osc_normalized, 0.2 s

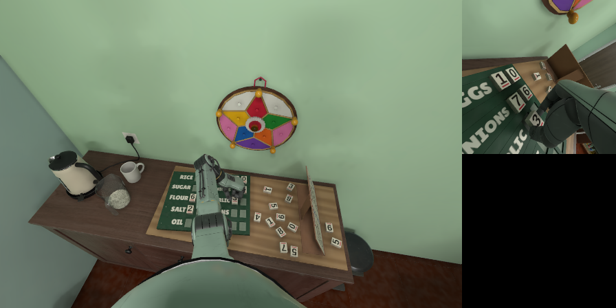R 593 -185 60, -26 3 -97, -19 -98 2, 13, tips 19 35 148, 20 79 149, 8 54 76, -13 52 68. Base. Head -16 49. Camera 105 -22 968, 63 -19 -75, -28 -96 0

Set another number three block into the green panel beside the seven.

[0.000, 0.000, -0.035, 0.000, 0.000, 0.000, 1.00, 0.000, 0.000, 0.000, 0.000, 0.000, 0.000, 0.000, 0.000, 0.000, 0.000, 0.000, 0.000, 0.000, 0.000, 0.000, 0.000, 0.000]
